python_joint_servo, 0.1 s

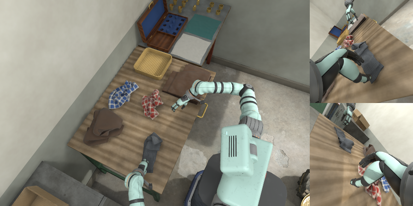R joints 19 71 -3 115 110 -61 -7, 483 -285 902, 17 20 -96, 62 74 26, 49, tips 13 9 104, 17 70 105, 4 70 105. L joints 66 65 -54 106 115 -63 -11, 500 136 877, 1 -5 -100, -25 97 -5, 40, tips 13 -13 104, 18 -66 106, 4 -66 105. Torso joints 187. Base. Camera 256 355 2148, 26 -43 -86, -89 -45 -5
right.servo_j([0.330, 1.242, -0.054, 2.010, 1.913, -1.065, -0.130])
right.gripper.move(0.049)
right.move_thumb(0.013, 0.009, 0.104)
right.move_index(0.017, 0.070, 0.105)
right.move_middle(0.004, 0.070, 0.105)
left.servo_j([1.153, 1.129, -0.946, 1.856, 2.002, -1.098, -0.184])
left.gripper.move(0.040)
left.move_thumb(0.013, -0.013, 0.104)
left.move_index(0.018, -0.066, 0.106)
left.move_middle(0.004, -0.066, 0.105)
torso.move(0.187)
base.move(0.000, 0.000, 0.000)

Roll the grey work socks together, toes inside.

right.move_middle(0.004, 0.069, 0.105)
left.servo_j([1.158, 1.117, -0.955, 1.851, 1.985, -1.096, -0.169])
left.gripper.move(0.041)
left.move_index(0.017, -0.066, 0.105)
